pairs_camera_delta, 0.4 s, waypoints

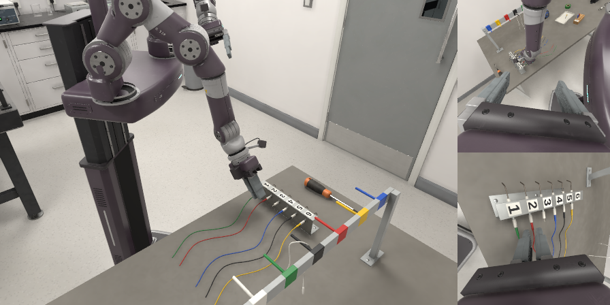R 93 130 1029, 45 88 18, 53 -10 -84, 13. L -50 -316 1093, 16 95 -27, -95 22 22, 94. Base. Camera 752, -1 -83 -56

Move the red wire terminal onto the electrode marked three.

R: position x=+13 y=+26 z=+7 rotation rx=+0.0 ry=+0.1 rz=+0.0 | L: position x=+0 y=+0 z=+0 | base forward=+0 left=+0 turn_left=+0.0
